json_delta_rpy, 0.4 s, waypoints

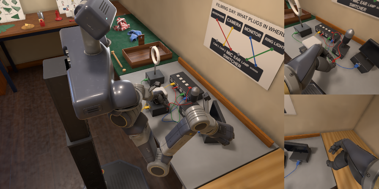R 443 -330 318, 24 35 -90, 82 -57 0, 29, tips 15 25 124, 23 69 126, 6 69 125, -10 40 66, -21 39 60. L 390 20 186, 50 -47 -73, -57 -81 13, 0, tips 16 -37 124, 16 -58 126, 6 -45 63, -11 -43 56, -22 -42 51. Base. Camera -36 -707 1011, 26 70 -67, 93 -36 -1

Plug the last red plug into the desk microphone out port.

{"right": {"position": {"x": 0.1, "y": -0.1, "z": -0.1}, "thumb": {"thumb_x": 0.0, "thumb_y": 0.2, "thumb_z": -0.2}, "little": {"little_x": 0.3, "little_y": 0.0, "little_z": 0.2}}, "left": {"position": {"x": -27.2, "y": -62.5, "z": -67.6}, "rotation": {"roll": -3.6, "pitch": -0.8, "yaw": -4.5}, "thumb": {"thumb_x": 1.5, "thumb_y": -17.3, "thumb_z": -6.2}, "index": {"index_x": 3.2, "index_y": 18.3, "index_z": -7.2}, "middle": {"middle_x": -0.1, "middle_y": 0.0, "middle_z": -0.2}, "ring": {"ring_x": -0.2, "ring_y": -0.3, "ring_z": -0.2}, "little": {"little_x": 0.4, "little_y": 0.0, "little_z": 0.0}}, "base": {"forward": 0.0, "left": -0.1, "turn_left": 0.0}}
